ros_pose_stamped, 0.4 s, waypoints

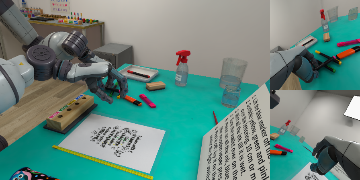R 703 164 121, 52 24 -82, 74 35 57, 30, tips 21 33 153, 34 83 155, 10 84 155. L 537 405 21, 13 -3 -99, -34 -94 -1, 9, tips 22 -43 152, 34 -73 154, 9 -73 153. Base. Camera 984 -428 450, -30 85 -43, 93 35 4
right_pose: {position: {x: 0.7030, y: 0.1644, z: 0.1207}, orientation: {x: 0.511, y: 0.806, z: 0.250, w: 0.162}}
right_gripper: {position: 0.0298}
right_thumb: {thumb_x: 0.0212, thumb_y: 0.0331, thumb_z: 0.1534}
right_index: {index_x: 0.0340, index_y: 0.0830, index_z: 0.1551}
right_middle: {middle_x: 0.0096, middle_y: 0.0836, middle_z: 0.1546}
left_pose: {position: {x: 0.5367, y: 0.4051, z: 0.0207}, orientation: {x: 0.983, y: -0.171, z: 0.066, w: 0.006}}
left_gripper: {position: 0.0090}
left_thumb: {thumb_x: 0.0218, thumb_y: -0.0435, thumb_z: 0.1524}
left_index: {index_x: 0.0338, index_y: -0.0728, index_z: 0.1540}
left_middle: {middle_x: 0.0086, middle_y: -0.0728, middle_z: 0.1533}
base: {forward: 0.0000, left: 0.0000, turn_left: 0.000}

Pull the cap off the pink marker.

right_pose: {position: {x: 0.6955, y: 0.1787, z: 0.1207}, orientation: {x: 0.512, y: 0.807, z: 0.249, w: 0.160}}
right_gripper: {position: 0.0299}
right_thumb: {thumb_x: 0.0213, thumb_y: 0.0330, thumb_z: 0.1534}
right_index: {index_x: 0.0340, index_y: 0.0833, index_z: 0.1551}
right_middle: {middle_x: 0.0095, middle_y: 0.0837, middle_z: 0.1546}
left_pose: {position: {x: 0.5414, y: 0.4069, z: 0.0457}, orientation: {x: 0.983, y: -0.171, z: 0.066, w: 0.008}}
left_gripper: {position: 0.0000}
left_thumb: {thumb_x: 0.0226, thumb_y: -0.0520, thumb_z: 0.1501}
left_index: {index_x: 0.0333, index_y: -0.0687, index_z: 0.1525}
left_middle: {middle_x: 0.0089, middle_y: -0.0679, middle_z: 0.1517}
